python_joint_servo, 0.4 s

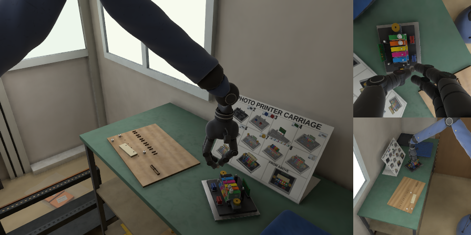R joints 18 134 -102 89 -12 45 11, -62 -1046 141, 3 3 -100, 45 89 4, 1, tips 0 -13 176, 15 13 179, -15 8 176. Torso joints 626. Base. Camera -692 -567 736, 79 -39 -47, -45 -89 -1
arm.servo_j([0.313, 2.345, -1.777, 1.547, -0.201, 0.783, 0.188])
arm.gripper.move(0.001)
arm.move_thumb(0.000, -0.013, 0.176)
arm.move_index(0.015, 0.013, 0.179)
arm.move_middle(-0.015, 0.008, 0.176)
torso.move(0.626)
base.move(0.000, 0.000, 0.000)

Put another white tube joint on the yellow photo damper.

arm.servo_j([0.370, 2.313, -1.885, 1.494, -0.170, 0.783, 0.139])
arm.gripper.move(0.000)
arm.move_thumb(0.000, -0.011, 0.175)
arm.move_index(0.015, 0.007, 0.176)
